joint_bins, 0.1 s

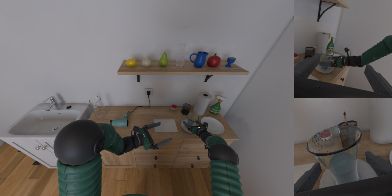R joints 1 69 -14 75 134 45 38, 796 -193 73, 86 35 -38, 37 -93 0, 110. L joints -2 18 -8 145 122 75 17, 485 27 285, 65 -75 -12, -76 -65 2, 110. Torso joints 618. Base. Head 16 38. Camera 117 24 818, 75 22 -62, 28 -96 0

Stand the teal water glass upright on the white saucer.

129 120 127 144 129 135 122 255 128 128 128 128 128 128 128 255 128 128 128 128 128 128
